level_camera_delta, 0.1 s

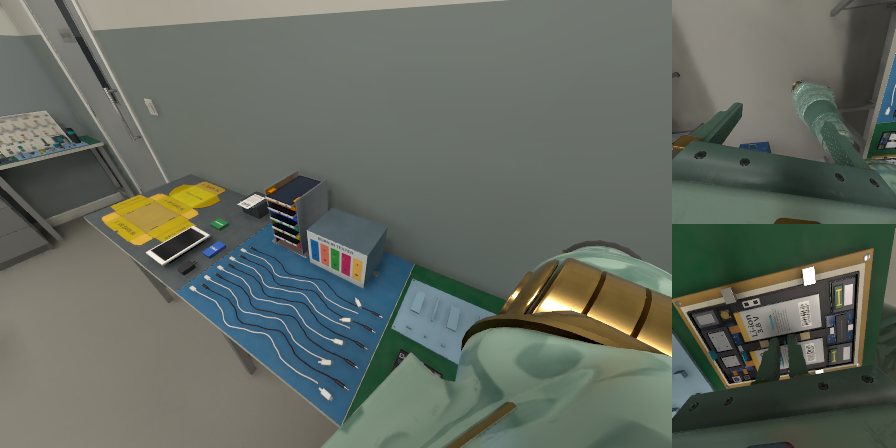R 365 724 80, 0 100 0, -51 0 -86, 12. L -489 369 -108, 0 100 0, 79 0 62, 110. Base. Camera 1657, 0 62 78, 100 0 0

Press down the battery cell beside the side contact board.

R499491498500483500540 L500500500 B500500500
